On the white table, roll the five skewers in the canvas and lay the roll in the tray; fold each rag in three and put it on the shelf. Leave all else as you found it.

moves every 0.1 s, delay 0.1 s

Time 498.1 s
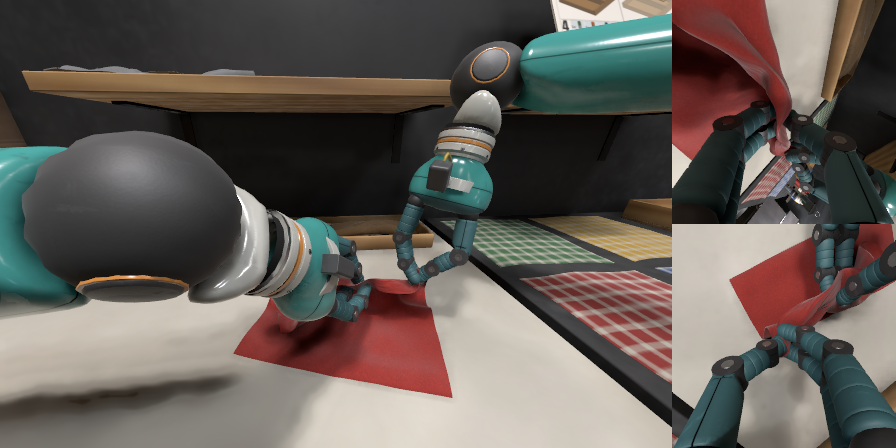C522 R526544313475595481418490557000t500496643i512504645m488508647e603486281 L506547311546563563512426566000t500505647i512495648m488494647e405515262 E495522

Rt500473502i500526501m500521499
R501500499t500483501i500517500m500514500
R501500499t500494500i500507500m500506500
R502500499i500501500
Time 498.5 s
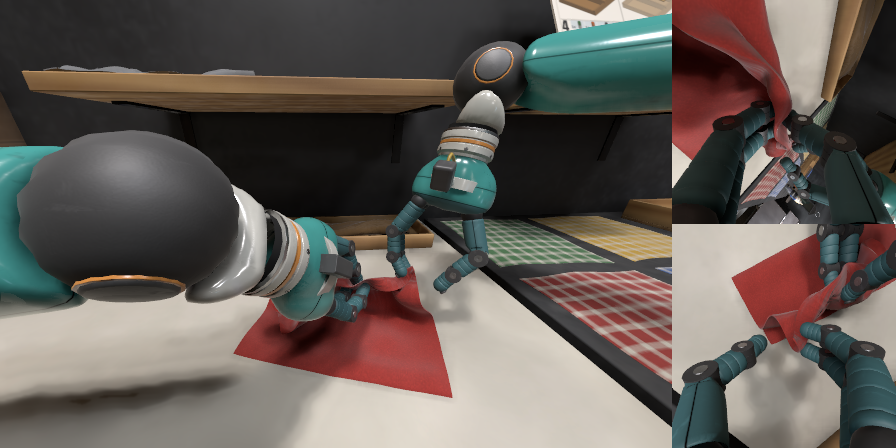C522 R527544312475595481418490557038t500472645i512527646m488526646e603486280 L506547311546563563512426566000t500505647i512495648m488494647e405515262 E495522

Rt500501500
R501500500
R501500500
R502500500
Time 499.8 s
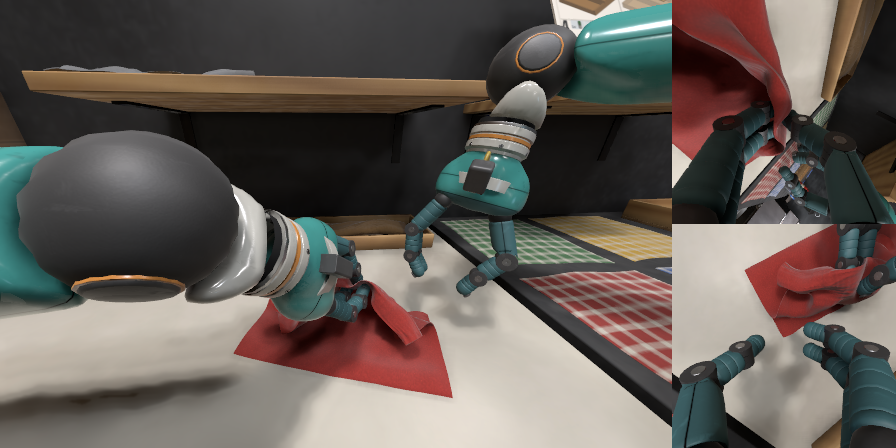C522 R535542309474596491418483555038t500472645i512527646m488527646e612483274 L506547311546563563512426566000t500505647i512495648m488494647e405515262 E495522

R512489491509500498500
R510488492509500498500
R508491494507500499500
R505494496504500499500
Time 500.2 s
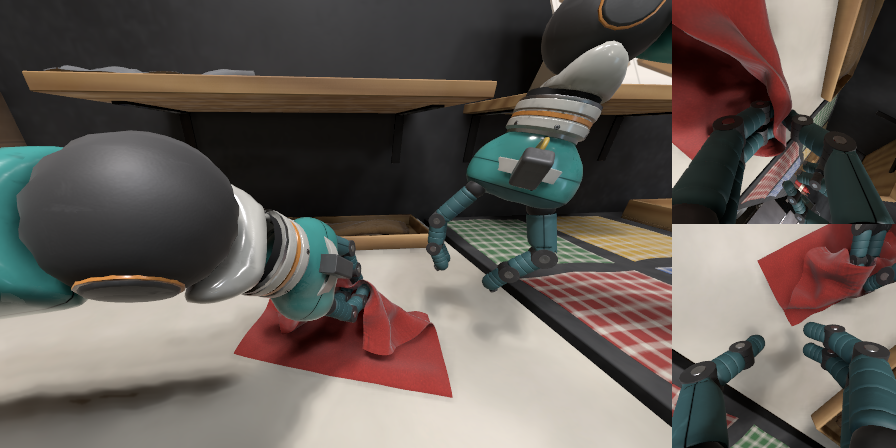C522 R539538307476597502418478553038t500472645i512527646m488527646e619479269 L506547311546563563512426566000t500505647i512495648m488494647e405515262 E495522

R502497498502500500500
hold
hold
hold
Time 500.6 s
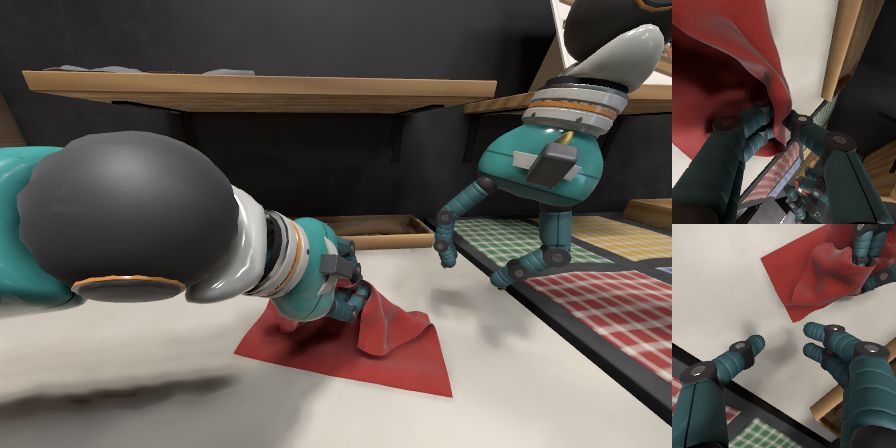C522 R539537306476597504418477553038t500472645i512527646m488527646e620478268 L506547311546563563512426566000t500505647i512495648m488494647e405515262 E495522

hold
hold
hold
hold
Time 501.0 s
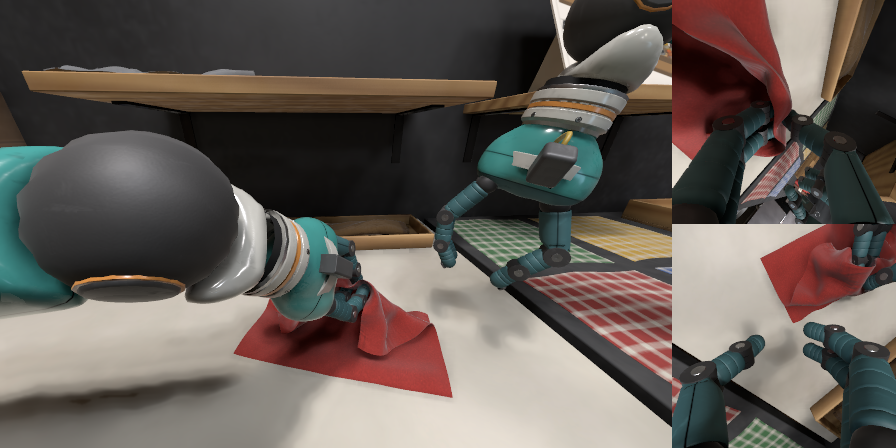C522 R539537306476597504418477553038t500472645i512527646m488527646e620478268 L506547311546563563512426566000t500505647i512495648m488494647e405515262 E495522

hold
hold
hold
L500499503498499501500
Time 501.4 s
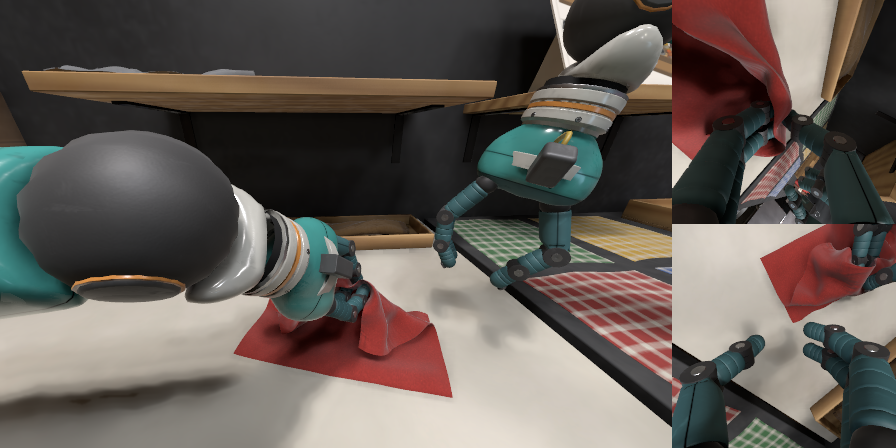C522 R539537306476597504418477553038t500472645i512527646m488527646e620478268 L506547311546563562512426566000t500505647i512495648m488494647e405515262 E495522

L501497507495499502500
L502494512491498503500
L502494515488497505500
L502494516487497506500
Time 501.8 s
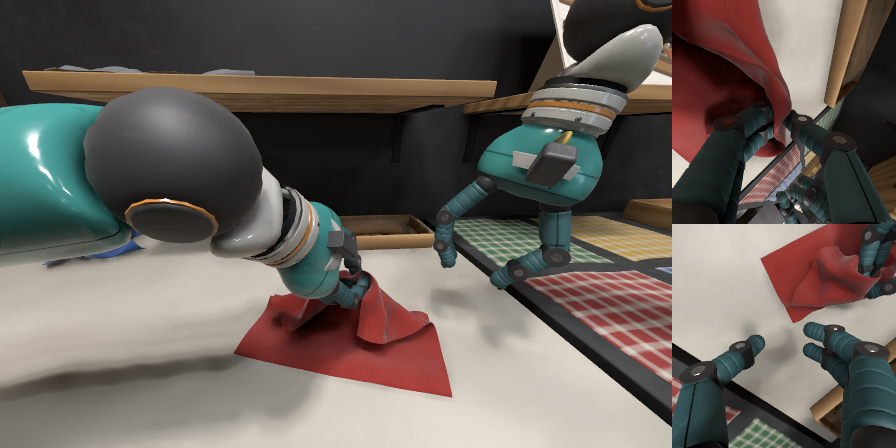C522 R539537306476597504418477553038t500472645i512527646m488527646e620478268 L506545316539574554514437577000t500505647i512495648m488494647e409509268 E495522

L502495515486498506500
L503497514486498505500
L502499513486498505500
L502501512485499506500
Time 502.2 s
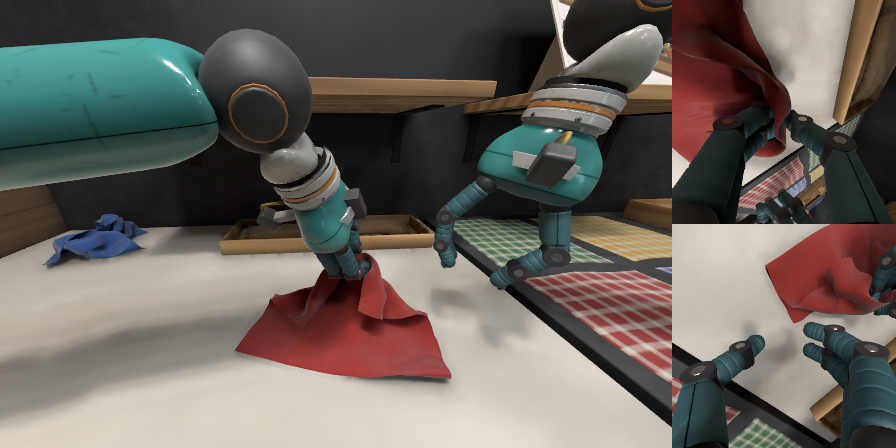C522 R539537306476597504418477553038t500472645i512527646m488527646e620478268 L507545322531587537516456589000t500505647i512495648m488494647e417501275 E495522

L502501512486499506500
L502502512486499505500
L502504511486499505500
L502505511486499505500
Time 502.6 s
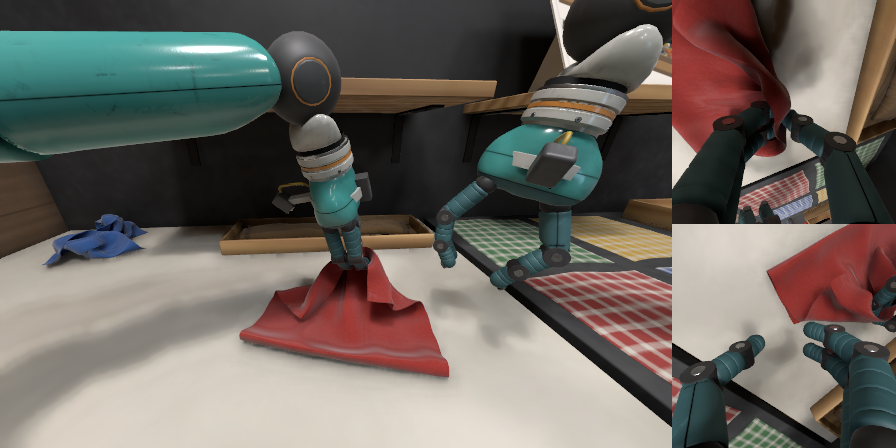C522 R539537306476597504418477553038t500472645i512527646m488527646e619478268 L508546326524595520518476595000t500505647i512495648m488494647e427495279 E495522

L502506510486499504500
L502506510486499504500
L501507510486500504500
L501506508489500504500
